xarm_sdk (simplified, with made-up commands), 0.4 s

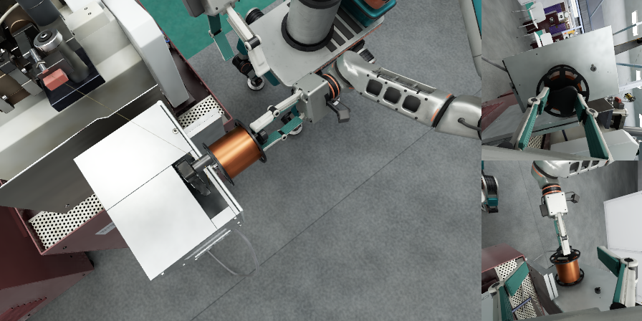R 471 199 1020, 0 64 -77, 0 77 64, 138. L 501 308 893, 100 0 0, 0 -47 88, 54. Camera 670 471 1578, -13 -20 -97, -80 60 -2
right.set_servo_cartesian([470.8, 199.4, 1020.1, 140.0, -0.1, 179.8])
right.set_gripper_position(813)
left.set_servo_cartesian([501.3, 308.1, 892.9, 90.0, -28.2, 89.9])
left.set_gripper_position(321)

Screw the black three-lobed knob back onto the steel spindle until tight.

right.set_servo_cartesian([471.5, 199.2, 1019.8, 140.0, -0.2, 179.8])
left.set_servo_cartesian([504.6, 309.5, 896.3, 90.9, -78.8, 89.0])
left.set_gripper_position(266)
